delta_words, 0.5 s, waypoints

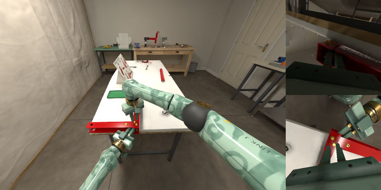R -49 436 380, 3 100 -2, -83 1 -56, 18. L -57 497 368, 49 0 87, -87 4 49, 10. Base. Head 0 35. Camera 533, 0 57 82, 100 0 0

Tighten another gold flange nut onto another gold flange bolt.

R right 0 L up 3 close 10 B500500500
